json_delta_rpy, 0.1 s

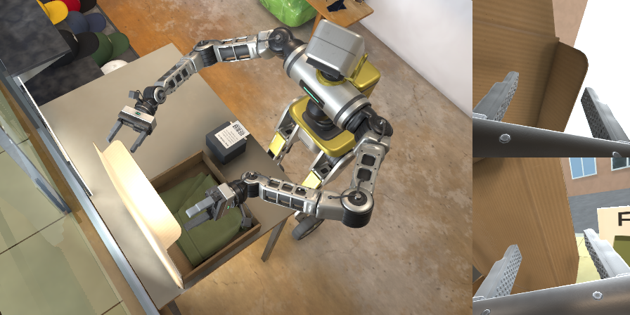R 692 -222 288, 87 50 0, 50 -87 -1, 75. L 668 144 390, 99 0 17, -17 0 99, 75. Base. Camera 825 475 1403, -32 -36 -88, -81 59 5

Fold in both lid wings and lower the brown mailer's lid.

{"right": {"position": {"x": 1.3, "y": 7.3, "z": 2.9}, "rotation": {"roll": 0.0, "pitch": 0.0, "yaw": 0.4}}}
